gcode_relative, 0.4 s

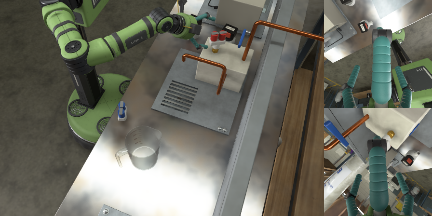R 593 -69 1153, 51 63 -59, -40 -43 -81, 102. L 443 96 1277, 0 0 -100, 0 -100 0, 102. Camera 751 -907 1958, -19 50 -85, 93 37 1

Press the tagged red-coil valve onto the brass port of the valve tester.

T1 G91 G1 X-0.9 Y-0.7 Z0.2
